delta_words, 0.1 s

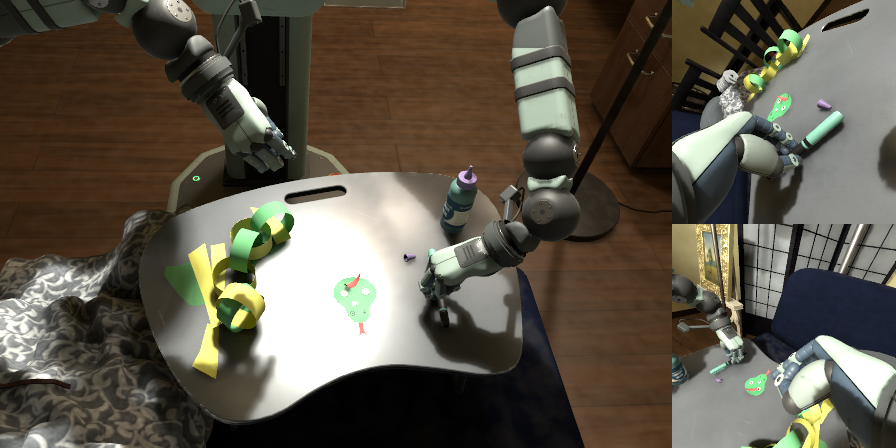R -26 494 541, 58 80 19, 32 -1 -95, 0, tips 18 37 67, 15 40 104, 6 36 63, -9 34 56. L 202 701 489, -6 100 0, 98 6 18, 7, tips 13 -28 105, 20 -46 105, 5 -48 105, -9 -37 47. Camera 932, 5 75 65, 100 -7 0

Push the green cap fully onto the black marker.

R right 0t501501501i500500501m500500500r500499500 L down 5 tipaway 0 close 7t503487496i498507497m499505498r500500500
